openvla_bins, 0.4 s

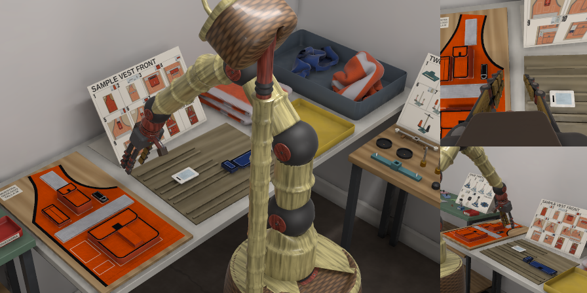R -274 51 2220, -34 57 75, 71 -36 60, 50. Base. Camera 1450, 1 -81 -58

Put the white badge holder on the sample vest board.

199 121 159 119 145 113 182 128 128 128
